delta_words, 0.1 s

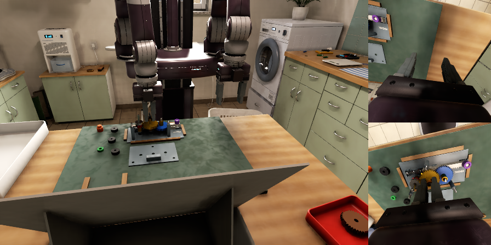R -118 361 676, 0 100 0, 98 0 17, 14. L 157 296 683, 0 100 0, 99 0 17, 65. Base. Camera 444, 0 49 87, 100 -1 0

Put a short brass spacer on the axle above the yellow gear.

R left 1 down 2 tipaway 0 close 14 L right 0 B500500500
